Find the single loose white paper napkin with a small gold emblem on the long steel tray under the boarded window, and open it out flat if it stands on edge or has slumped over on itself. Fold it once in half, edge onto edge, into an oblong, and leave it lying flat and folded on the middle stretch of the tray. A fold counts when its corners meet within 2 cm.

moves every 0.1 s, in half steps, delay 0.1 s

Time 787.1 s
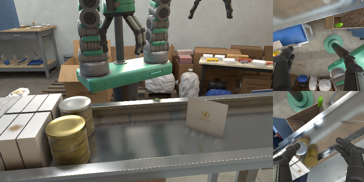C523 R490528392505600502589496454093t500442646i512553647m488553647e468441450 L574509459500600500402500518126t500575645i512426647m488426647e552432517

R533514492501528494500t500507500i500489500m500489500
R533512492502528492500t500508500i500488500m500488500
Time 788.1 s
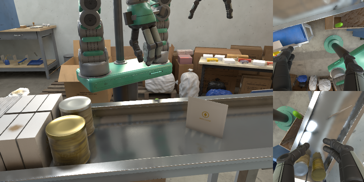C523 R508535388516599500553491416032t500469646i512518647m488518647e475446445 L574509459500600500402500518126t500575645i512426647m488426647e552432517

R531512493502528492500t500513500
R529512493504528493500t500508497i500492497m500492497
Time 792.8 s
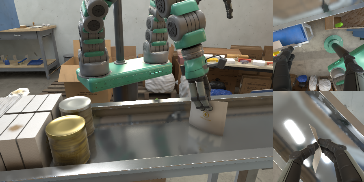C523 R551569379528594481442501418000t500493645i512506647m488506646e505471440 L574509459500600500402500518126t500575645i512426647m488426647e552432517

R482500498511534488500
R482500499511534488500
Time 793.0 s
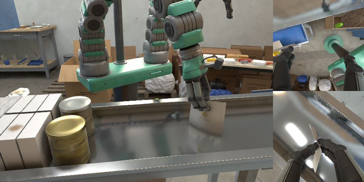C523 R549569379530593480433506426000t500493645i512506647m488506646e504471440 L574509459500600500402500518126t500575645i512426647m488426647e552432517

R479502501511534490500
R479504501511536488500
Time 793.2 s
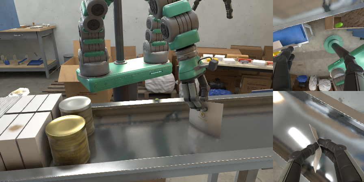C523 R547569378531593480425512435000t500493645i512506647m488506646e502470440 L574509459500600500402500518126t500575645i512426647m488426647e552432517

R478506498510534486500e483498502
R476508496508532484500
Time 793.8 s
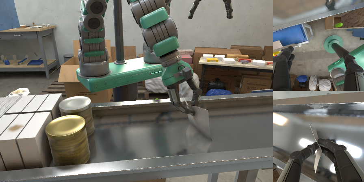C523 R539571378540588477411533469000t500493645i512506647m488506646e493469439 L574509459500600500402500518126t500575645i512426647m488426647e552432517

R466530497506526475500e432512468
R461536498506522475500e412524457
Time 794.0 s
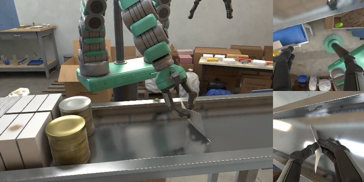C523 R536574377546585475411541479000t500493645i512506647m488506646e487469436 L574509459500600500402500518126t500575645i512426647m488426647e552432517

R462540497504516476500e401536450
R469542498504510476500e397548449
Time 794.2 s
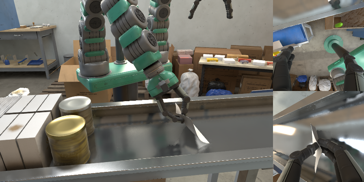C523 R532578377552581473415550487000t500493645i512506647m488506646e478471432 L574509459500600500402500518126t500575645i512426647m488426647e552432517

R471544499503508480500e396560453
R476540496502506484500e403566461
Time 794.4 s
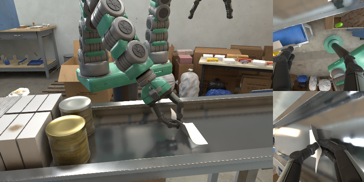C523 R529583377558577472419558491000t500493645i512506647m488506646e467477426 L574509459500600500402500518126t500575645i512426647m488426647e552432517

R484534500501502486500e422560472
R492518500e458536485
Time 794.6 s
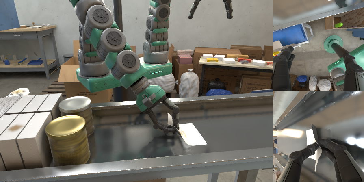C523 R527587377562574472422562492000t500493645i512506647m488506646e456484421 L574509459500600500402500518126t500575645i512426647m488426647e552432517

Re486510497
Rm500499500
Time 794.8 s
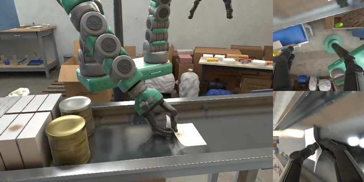C523 R526588377563572472423564492000t500493645i512506647m488506646e450488420 L574509459500600500402500518126t500575645i512426647m488426647e552432517

hold
R502498500500500502500
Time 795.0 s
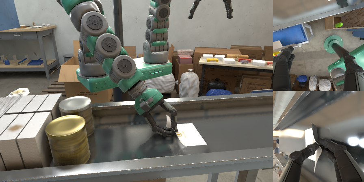C523 R526588377563572472423564492000t500493645i512506647m488506646e450488420 L574509459500600500402500518126t500575645i512426647m488426647e552432517

R508492502499500512500
R512484503499500520500
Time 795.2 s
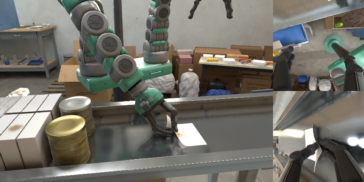C523 R526588377562573472422563492000t500493645i512506647m488506647e451488420 L574509459500600500402500518126t500575645i512426647m488426647e552432517

R514482501498500524500e606442537
R514482501498500524500e609452544
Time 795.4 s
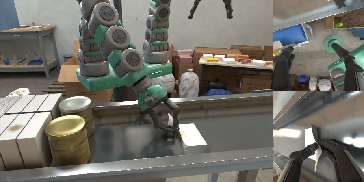C523 R527586377555578471417556492000t500493645i512506647m488506647e461482423 L574509459500600500402500518126t500575645i512426647m488426647e552432517

R516482502498500524500e612462553
R516484502498502526500e611474557
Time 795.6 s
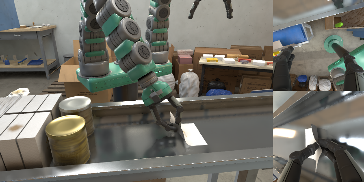C523 R529584377548583471413548491000t500493645i512506647m488506647e472477427 L574509459500600500402500518126t500575645i512426647m488426647e552432517

R515488500497502528500e609488560
R514492503497500530500e604502561
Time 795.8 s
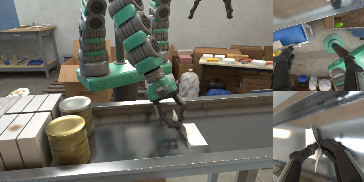C523 R530583377539587469408539491000t500493645i512506647m488506647e484473433 L574509459500600500402500518126t500575645i512426647m488426647e552432517

R516494502496500532500e598516562
R518494502497502534500e591526558
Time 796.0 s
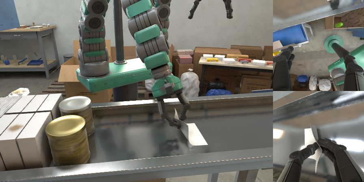C523 R531582378529590468404528491000t500493645i512506647m488506647e495473440 L574509459500600500402500518126t500575645i512426647m488426647e552432517

R516498502497502536500e578534549
R518498502497502536500e565538537
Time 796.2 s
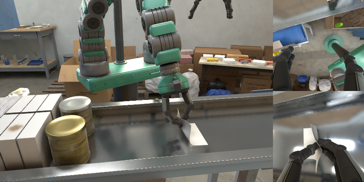C523 R533582378517593467401515491000t500493645i512506647m488506647e505476447 L574509459500600500402500518126t500575645i512426647m488426647e552432517

R516500502497500538500e553546528
R516502502497500538500e542548515
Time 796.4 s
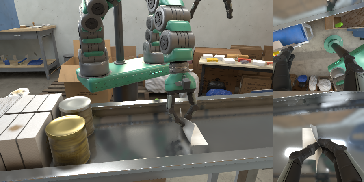C523 R535582378503594466400500491000t500493645i512506647m488506647e512480451 L574509459500600500402500518126t500575645i512426647m488426647e552432517

R516504504495500536500e533542500
R516504502495500536500e531536485
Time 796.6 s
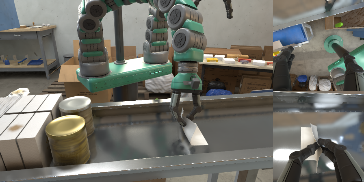C523 R536582378490593464401486491000t500493645i512506647m488506647e517486453 L574509459500600500402500518126t500575645i512426647m488426647e552432517

R516504500497500536500e532534471
R518506501497500536500e535538466
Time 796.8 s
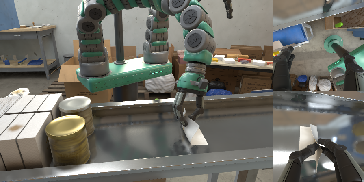C523 R538582379477590463404472491000t500493645i512506647m488506647e521490452 L574509459500600500402500518126t500575645i512426647m488426647e552432517

R516506500495500536500e541544469
R515506500495500538500e547550471
